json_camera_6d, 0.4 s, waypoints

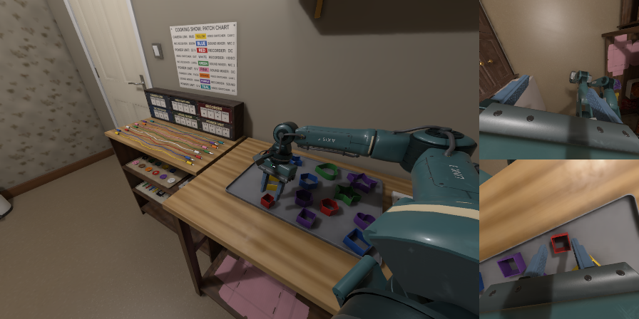R 102 111 592, -15 90 40, -69 -39 61, 46. L -529 184 45, 0 84 55, 85 -29 45, 110. Base. Head -32 33. Camera 475, 0 -84 -55
{"right": {"position": [0.102, 0.111, 0.592], "rotation": [-0.705, 0.187, -0.684, -0.693, -0.390, 0.607], "gripper": 0.046}, "left": {"position": [-0.529, 0.184, 0.045], "rotation": [-0.532, -0.462, 0.710, 0.847, -0.290, 0.446], "gripper": 0.110}, "base": [0.000, 0.000, 0.000], "head": [-0.559, 0.577]}

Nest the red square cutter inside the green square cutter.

{"right": {"position": [0.101, 0.136, 0.611], "rotation": [-0.705, 0.193, -0.683, -0.693, -0.395, 0.603], "gripper": 0.046}, "left": {"position": [-0.529, 0.184, 0.046], "rotation": [-0.532, -0.462, 0.710, 0.847, -0.290, 0.446], "gripper": 0.110}, "base": [0.000, 0.000, 0.000], "head": [-0.559, 0.577]}
